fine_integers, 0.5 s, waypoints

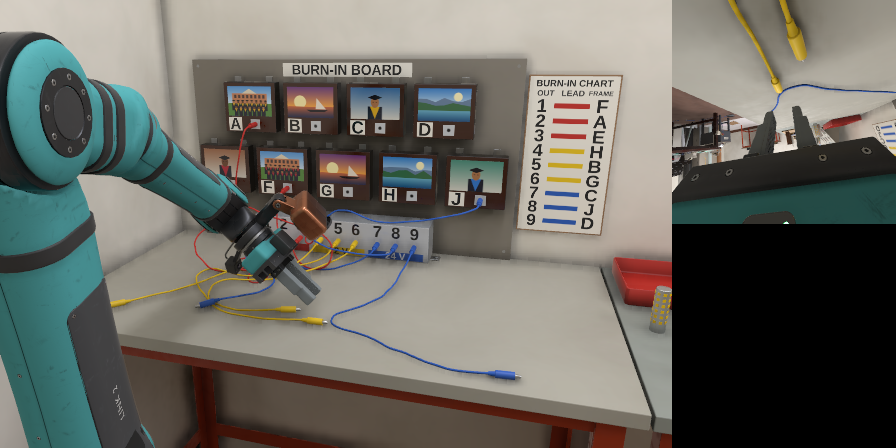R 481 -30 860, 13 -72 -68, 98 17 1, 24. Camera -325 -465 1277, 86 41 -30, 43 -90 -1
48106,-2972,85965,15582,18520,-6746,2444

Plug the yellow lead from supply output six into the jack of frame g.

47945,-2660,81600,14815,17525,-7704,2444
